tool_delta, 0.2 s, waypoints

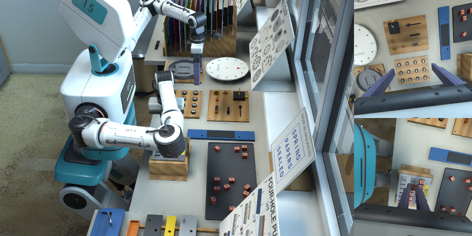R -82 1075 1246, 0 100 0, 100 0 -9, 17. L 48 1012 1578, 0 100 0, -12 0 -99, 128. Base. Camera 1958, -3 62 78, 100 5 0

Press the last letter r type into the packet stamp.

R499498518501500502483 L500500500 B499500500
